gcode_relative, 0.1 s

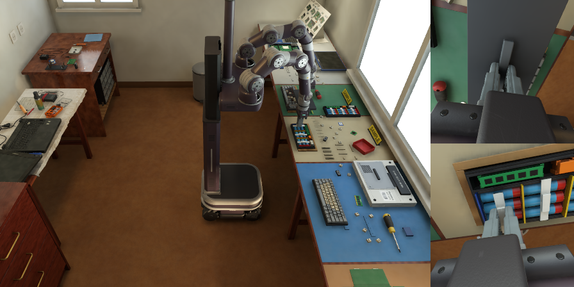R 410 -30 53, 0 0 -100, 3 -100 0, 11. L 475 188 115, -1 -1 -100, -100 -3 1, 13. Base. Camera -136 -1784 1435, 0 75 -66, 100 0 0

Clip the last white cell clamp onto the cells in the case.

T1 G91 G1 X0.0 Y-0.4 Z-2.6 A0.0 B0.0 C0.0 S0.0
T2 G91 G1 X0.0 Y0.0 Z0.0 A0.0 B0.0 C0.0 S0.0
